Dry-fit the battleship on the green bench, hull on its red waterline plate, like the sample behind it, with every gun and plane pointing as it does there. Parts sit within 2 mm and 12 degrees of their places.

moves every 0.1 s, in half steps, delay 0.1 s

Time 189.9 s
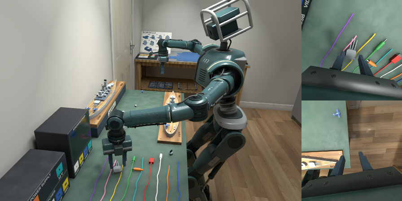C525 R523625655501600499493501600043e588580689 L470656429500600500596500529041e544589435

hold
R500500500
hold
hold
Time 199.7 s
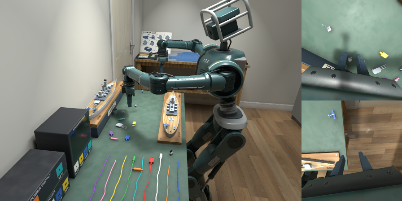C525 R522626658501600500493500600043e590580689 L469648553500600500518500402028e511587491

L475526492500516503500
hold
L499500501
hold
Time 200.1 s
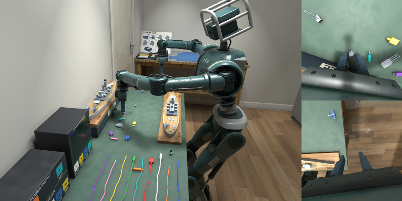C525 R522626658501600500493500600043e590580689 L462654551500600500505500400028e511590494

hold
hold
L500516503
L499530504500502500500
L500536503
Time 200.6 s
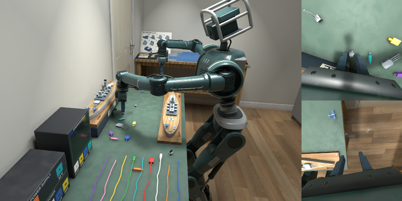C525 R522626658501600500493500600043e590580689 L462656551500600500505500400028e511590494

L499528501
L500518500
hold
hold
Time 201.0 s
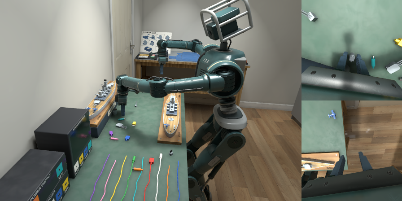C525 R522626658501600500493500600043e590580689 L462661551500600500504500400028e512593496

L500500500500500500486
hold
hold
hold
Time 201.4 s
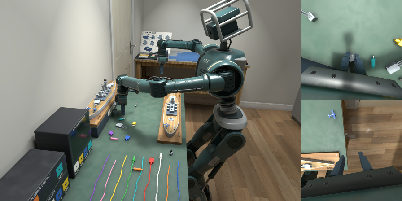C525 R522626658501600500493500600043e590580689 L462661551500600500504500400016e512593496

L500500500500500500495
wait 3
L500478500
L506456500
L534442495500502500500
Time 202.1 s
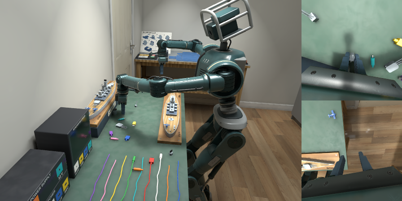C525 R522626658501600500493500600043e590580689 L462658551500600500504500400016e512593496

L567442487499504499500
L595448483500506500500
L609456482501506499500
L615464482500506497500
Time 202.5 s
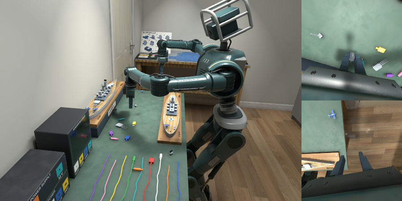C525 R522626658501600500493500600043e590580689 L477647549499600500501500400016e512587484

L616466480500506497500
L618466482499506499500
L618466482499506499500e515478459
L618468482500506497500e515476462
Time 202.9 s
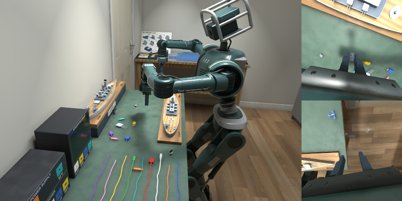C525 R522626658501600500493500600043e590580689 L501639545499600500497500400016e515583472

L619472480500506497500
L619484480500508497500
L612496482500508500500
L584524486
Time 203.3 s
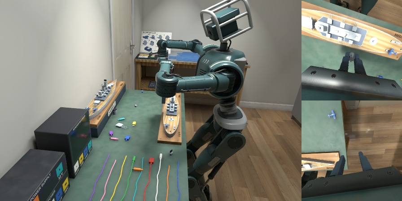C525 R522626658501600500493500600043e590580689 L525634541500600500491500400016e518579466

L552544493500502497500
L525536498
hold
hold
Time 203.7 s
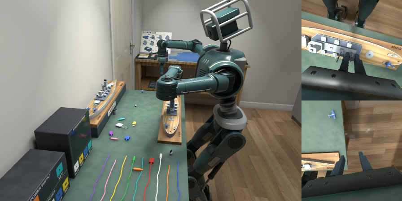C525 R522626658501600500493500600043e589580689 L535641539501600500490500400016e518583465

L500500500
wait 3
L499506501500502500500
L497510503500504500500
L497512503
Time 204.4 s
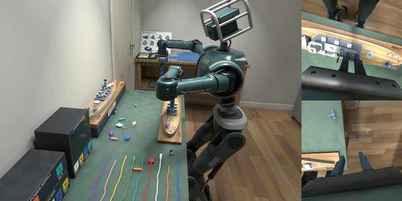C525 R522626658501600500493500600043e589580689 L534641539501600500490500401016e518583466

L499512501
L500510500
L500508500
L500508500
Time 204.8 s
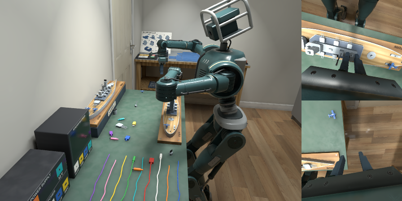C525 R522626658501600500493500600043e589580689 L534643540501600500488500401016e518585466

L500506500
hold
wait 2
L500502500500500500510
L500502500500500500507
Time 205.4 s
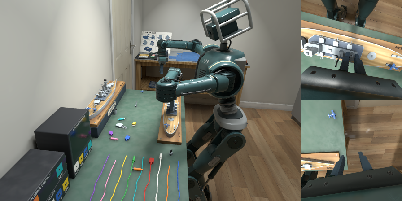C525 R522626658501600500493500600043e589580689 L534644540501600500488500401016e518585466

hold
hold
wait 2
L500458500
L498420493500498500500
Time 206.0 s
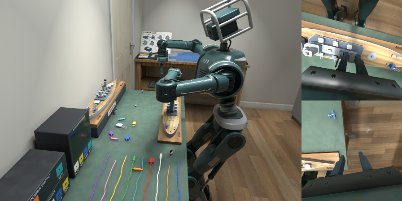C525 R522626658501600500493500600043e589580689 L534645540501600500488500401023e518585466

L489422464500488500500
L479454428500478500503e548470422
L471490403500468500500
L472516395500464500500
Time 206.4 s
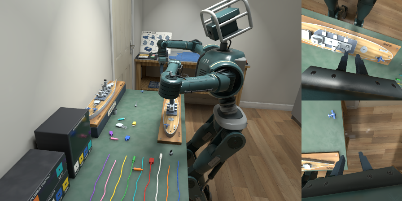C525 R522626658501600500493500600043e590580689 L532631533500600500496500400024e523578457

L476528391499464499500
L483528389499464499500
L489528389499462501500
L495528388499462501500
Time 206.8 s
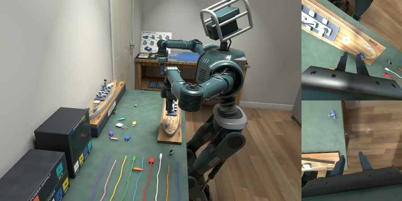C525 R522626658501600500493500600043e590580689 L527635510501600501522501402026e542581436

L498528388499464501500
L500528388499464499500
L503528388499464499500
L504528386500466500500
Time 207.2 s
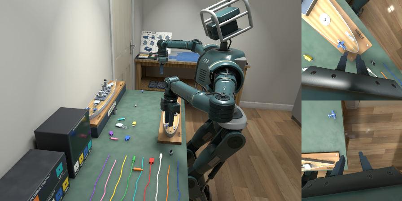C525 R522626658501600500493500600043e590580689 L526641487500600501547501412026e567583423

L507528389499466501500
L509532396499468501500e583496494
L507538420500476500500e555500498
L504542447500484500500e527502500
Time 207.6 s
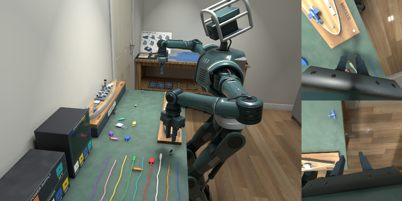C525 R522626658501600500493500600043e590580689 L528647464500600501567500426026e588582420

L501528474e510502501
hold
hold
hold
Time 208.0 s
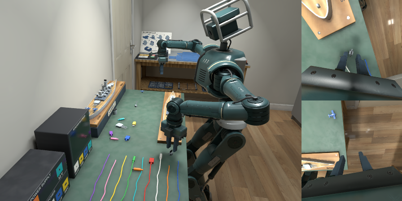C525 R522626658501600500493500600043e590580689 L528653457500600501572500431026e592583421

hold
L497516500
L496532502500502500500
L497538500
L499532501
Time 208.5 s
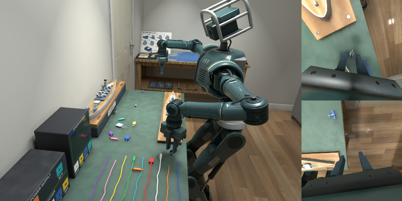C525 R522626658501600500493500600043e590580689 L528656457500600500572500430026e591583420

L500518500
hold
hold
L500500500500500500483
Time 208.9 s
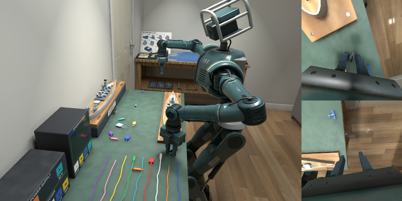C525 R522626658501600500493500600043e590580689 L528661457500600500571500430026e589583420

hold
hold
hold
hold
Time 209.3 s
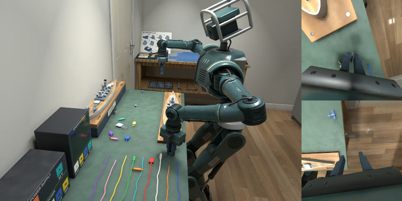C525 R522626658501600500493500600043e590580689 L528661457500600500571500430013e589583420

hold
L499470510500502500496
L497442524500506500500
L494430558500514500500
L489438591500522500500
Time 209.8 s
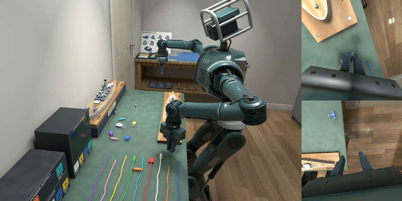C525 R522626658501600500493500600043e590580689 L527655459500600500570500429012e590583420

L487450611499528499500
L489460621500530500500
L495464624501532499500e377498527
L503464623501532499500e372492542
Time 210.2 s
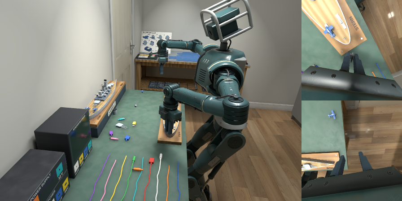C525 R522626658501600500493500600043e590580689 L525644481500600500556500417012e572584422

Re499498499 L509464623500532500500e374486554
L513466621501532501500e377486570
L516464621503532500500e381480587
L519464624501530499500e383476602
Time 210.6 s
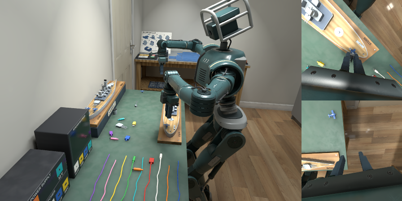C525 R522626658501600500493500600043e590579689 L527636506500600500535500406012e546581433

L522466623500530500500e392476613
L522468623501530501500e408474622
L523468622503528500500
L523470622501528499500
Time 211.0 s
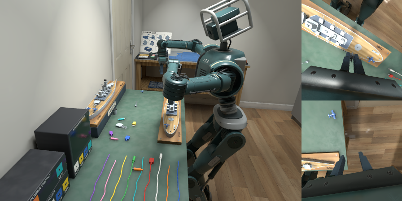C525 R522626658501600500493500600043e590580689 L531629531500600500514500401012e523576457

L524482623501526499500
L524498618500526500500
L520526589501518501500
L510546555501512501500
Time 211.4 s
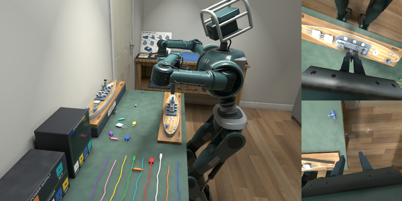C525 R522626658501600500493500600043e590580689 L536625557500600499495499400012e513573485

L503538524
hold
hold
hold
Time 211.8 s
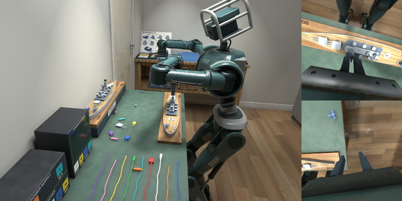C525 R522626658501600500493500600043e589580689 L537632564500600500490500401012e511576493

hold
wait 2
L501504501500504500500
L501508501500506500500
L501512501
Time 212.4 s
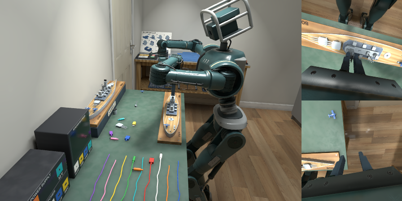C525 R522626658501600500493500600043e590580689 L537632564500600500488500401012e511576493

L499512501
L500510500
L500508500
L500508500
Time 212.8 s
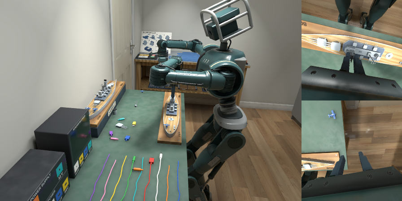C525 R522626658501600500493500600043e590580689 L537634564500600500487500401012e511578493

L500506500
hold
L500502500
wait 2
L500502500500502500510
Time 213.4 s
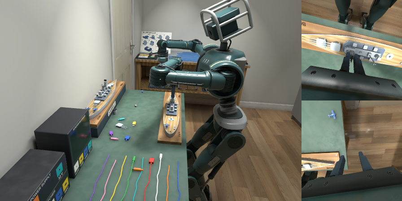C525 R522626658501600500493500600043e590580689 L537635564500600500487500401012e511578494

L500502500500502500508
hold
hold
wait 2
L500478500
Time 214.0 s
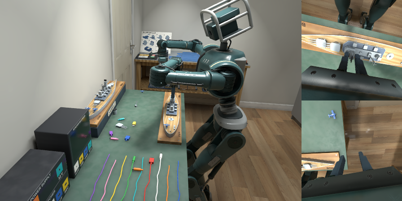C525 R522626658501600500493500600043e590580689 L537635564500600500486500401020e511578494

L496458499500498500500
L469446496502496504500e505462483
L437450492501494511500
L407474487501490517500
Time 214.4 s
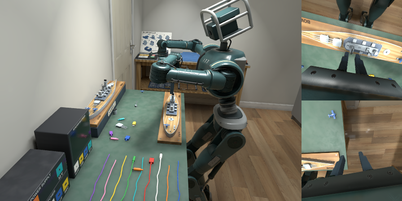C525 R522626658501600500493500600043e590579689 L533627564498600501488500401020e512574492

L390504485503488521510
L381524483501488523500
L380530485501488523500
L380532485501488523500
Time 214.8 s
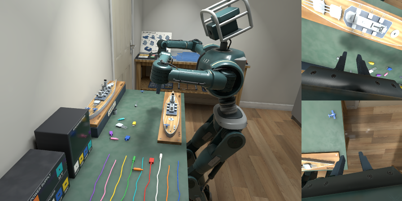C525 R522626658501600500493500600043e590579689 L511628561483599501496500400030e513572486

L381532483500488521500
L381534483499488523500
L381534483499488523500
L381534483499488523500
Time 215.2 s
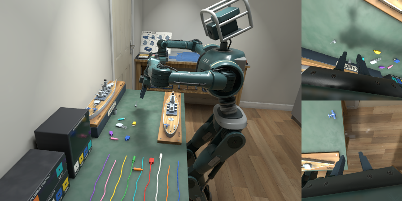C525 R522626658501600500493500600043e590579689 L486635557468595498505500400030e513576484

L383534484499488523500
L386538484499490523500
L393544485497490521500
L417548488498492517500
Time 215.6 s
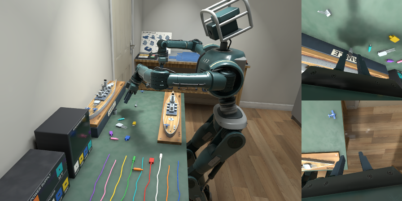C525 R522626658501600500493500600043e590579689 L462642554455589494513500401030e512580486

L446548495499494513500
L474532499
hold
hold
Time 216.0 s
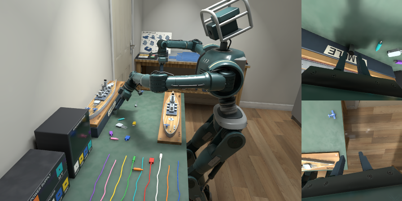C525 R522626658501600500493500600043e590579689 L452650552449585491517500401030e511585491

hold
hold
L493508499500504500500
L487516499500508500500
L489522498
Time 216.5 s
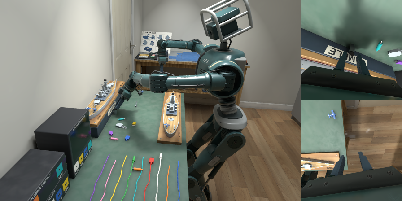C525 R522626658501600500493500600043e590579689 L451650552449585492516501401030e511586491

L494524500
L499520501
L500514500
L500508500
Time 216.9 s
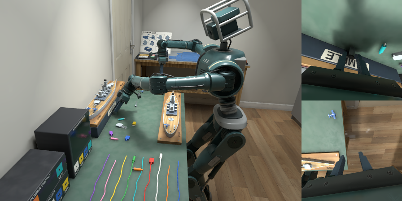C525 R522626658501600500493500600043e590579689 L450655552448585493513500401030e511588491

hold
hold
L500498500500502500487
hold
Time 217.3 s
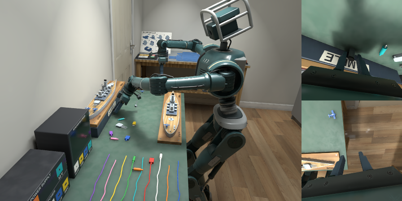C525 R522626658501600500493500600043e590579689 L450656552448585493513500401030e511589491

L500500500500500500500
hold
hold
L500500500500500500497
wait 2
L507500498
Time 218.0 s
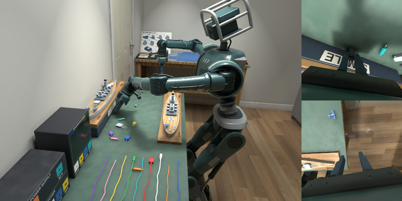C525 R522626658501600500493500600043e590579689 L450656552448585494513500401019e511589491

L514498499
L521498497
L527498497
L531500495
